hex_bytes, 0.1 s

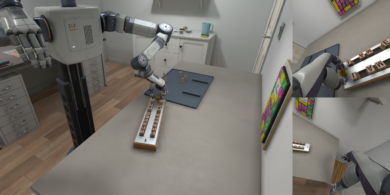R -311 172 512, 0 100 0, 73 0 -69, 96, tips 15 -12 123, 21 106 124, 4 106 125, -13 107 122, -28 104 102. L 68 519 899, 0 100 0, -100 0 8, 32, tips 15 -23 124, 24 -70 125, 7 -70 125, -10 -40 66, -21 -39 59. Base. Camera 1434, 0 50 86, 100 -1 0

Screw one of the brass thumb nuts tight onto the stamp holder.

8008008008008008000008008008008008008008008008008008008008008008008057FC7F580080B524B40800800800800800800800800800800800800800800800800800800
